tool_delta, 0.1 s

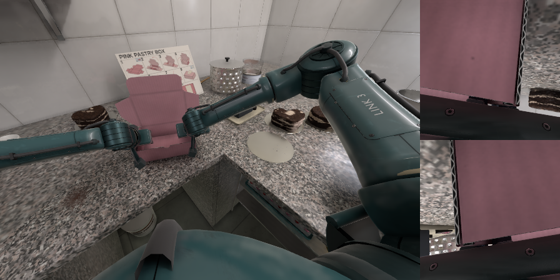R -78 373 462, -18 71 68, -97 0 -26, 7. L -268 373 407, -18 71 68, -97 1 -26, 7. Base. Head -15 42. Camera 411, 0 67 74, 100 0 0

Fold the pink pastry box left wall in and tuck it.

R510479488500500500501 L509480486501500500501 B500500500 E499500
